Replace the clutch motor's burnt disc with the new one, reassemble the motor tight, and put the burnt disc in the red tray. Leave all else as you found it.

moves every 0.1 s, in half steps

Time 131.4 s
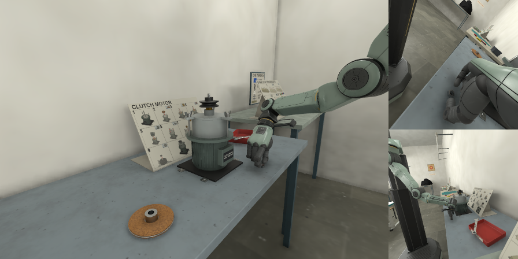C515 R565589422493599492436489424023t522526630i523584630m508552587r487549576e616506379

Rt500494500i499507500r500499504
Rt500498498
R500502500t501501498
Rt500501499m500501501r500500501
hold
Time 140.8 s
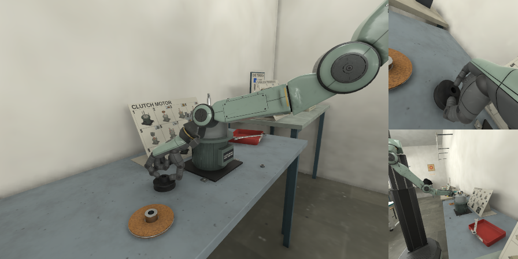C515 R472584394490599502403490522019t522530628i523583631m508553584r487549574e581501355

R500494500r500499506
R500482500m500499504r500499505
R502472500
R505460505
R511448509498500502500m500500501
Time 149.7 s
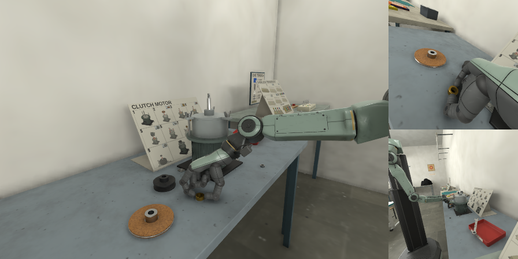C515 R501591373483596478404490527014t524535626i523582631m508553578r487550569e614518342

Rt499494502i500501500
Rt499494502
R504508499t499494503
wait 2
R502506498t499494502
R502500498t499494503
R504492497
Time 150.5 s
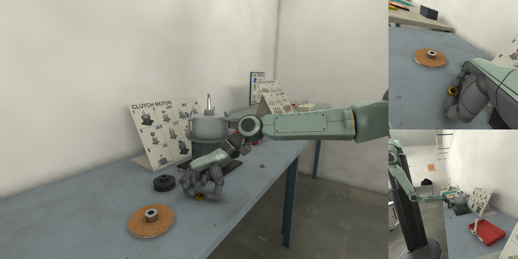C515 R502590373484596478404490527019t523530628i523582631m508553578r487550569e614518342

R504484499
R500474500t499501500m500500502r500500502
R500462500t500503499m500499506r500499506
R500458500m500500507r500499507
R500472500t500502500m500500507r500499506
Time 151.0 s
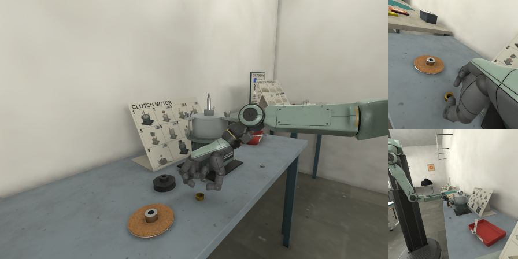C515 R502581373483596478404490527018t523530628i523582631m508552584r487549576e616519341

R500490500m500500506r500499504
R500500500500500500500r500499503
R500500500r500500502
hold
Rt500497504i499504506
Rt500486515i497517516
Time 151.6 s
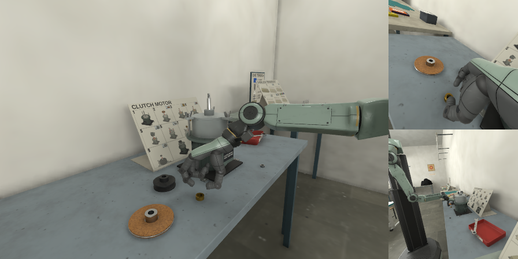C515 R502581373483596478404490527018t523530630i522583633m508552589r487548580e616519341

Rt501474520i497533518
Rt501466514i499532510
Rt498471503i500522500
Rt496484498
Rt496493498
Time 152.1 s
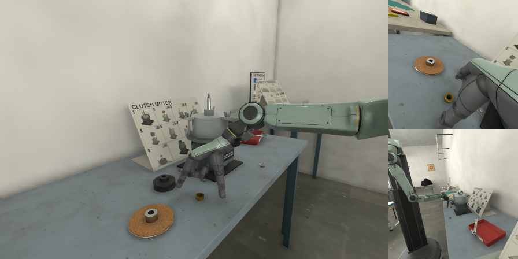C515 R502581373483596478404490527080t520489648i520623649m508552589r487549580e616519341

hold
Rt500499500
R500498500i500499500
R503472506502500498500t500504501i500495501
R510436515506500497500t500507501i500493500
R519416525507498495500t500510501i500494499
R526416534507498493500t500510500i500494499
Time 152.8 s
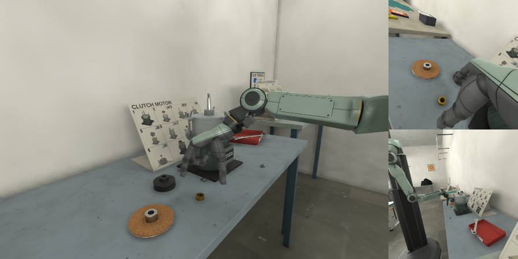C515 R504569376485597481404491526069t520495649i520613650m508552589r487549580e617519340

R529422540507498493500t500510500i500493500
R533424545507498493500t500510500i500491500
R534426549507498493500t500510500i500490500
R536430551507498493500t500511500i500490500
R538432551507498493500t500511500i500490500
